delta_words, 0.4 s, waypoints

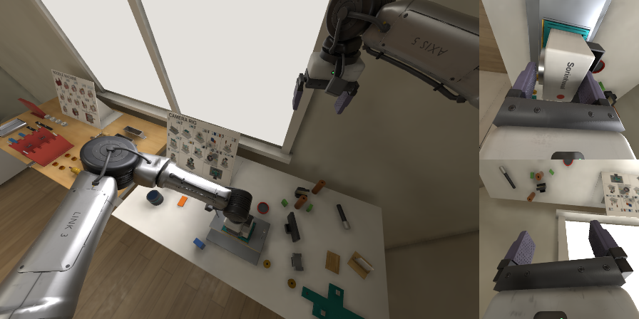R 193 234 349, 0 100 0, -99 0 16, 94. L -5 617 170, 0 100 0, 42 0 91, 72. Base. Camera 782, 0 80 60, 100 0 0

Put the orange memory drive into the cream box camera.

R right 0 L left 15 up 68 away 8 tipaway 3 cw 7 tipright 3 close 22 B500500500
